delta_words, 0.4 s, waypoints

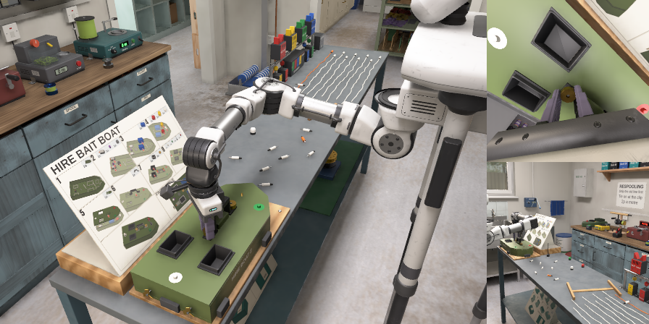R -102 689 750, 1 100 0, -43 1 90, 26. Base. Camera 790, -1 55 84, 100 2 0

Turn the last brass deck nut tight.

R left 1 ccw 6 open 15 B500500500
